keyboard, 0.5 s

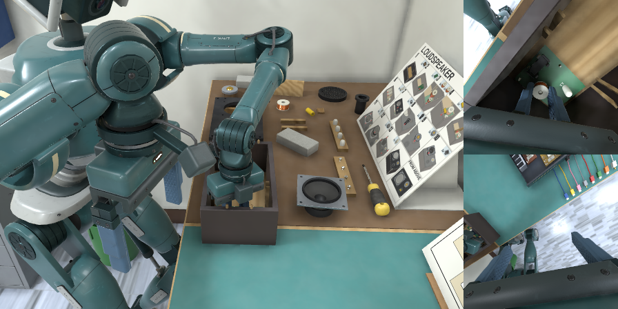R -100 347 351, 0 100 0, -38 0 -93, 110. L 8 614 644, 0 100 -1, 88 0 47, 27. Base. Camera 656, 0 57 82, 100 0 0

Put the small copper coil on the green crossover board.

L> f3 x26
